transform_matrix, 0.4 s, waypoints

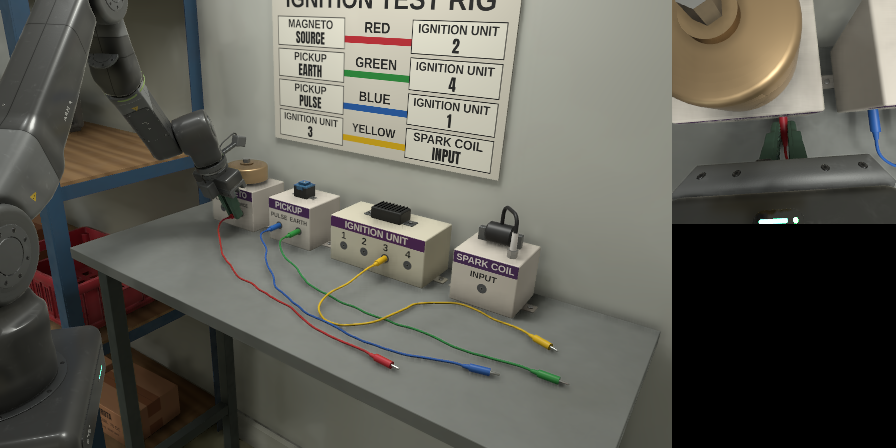R 417 557 49, 33 25 -91, 61 -80 0, 10. Camera 312 -666 496, 26 89 -37, 96 -27 2
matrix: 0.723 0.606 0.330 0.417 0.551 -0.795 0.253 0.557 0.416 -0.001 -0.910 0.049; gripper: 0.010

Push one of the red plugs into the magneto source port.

matrix: 0.724 0.606 0.329 0.415 0.552 -0.795 0.250 0.556 0.414 0.001 -0.910 0.049; gripper: 0.024
